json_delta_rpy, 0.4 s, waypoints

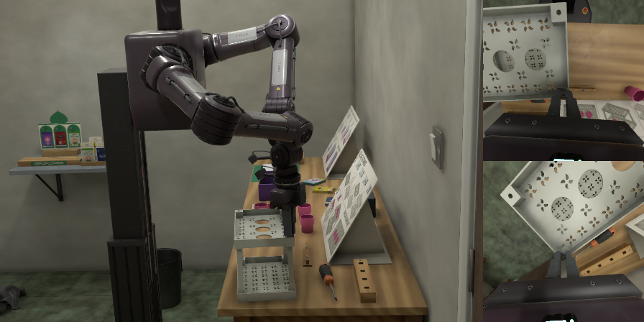R 378 -225 196, 0 0 -100, 49 87 0, 9. L 358 10 195, 0 0 -100, 6 100 0, 10. Base. Camera 419 -1874 787, -9 97 -23, 100 8 -5

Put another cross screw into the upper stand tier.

{"right": {"position": {"x": 0.5, "y": -1.8, "z": -3.9}, "rotation": {"roll": 0.7, "pitch": 0.1, "yaw": -6.0}, "grip": 0.19}, "left": {"position": {"x": -0.6, "y": 0.1, "z": -2.4}, "rotation": {"roll": 0.1, "pitch": 0.1, "yaw": -6.0}, "grip": 0.19}, "base": {"forward": -0.2, "left": -0.1, "turn_left": 0.0}}
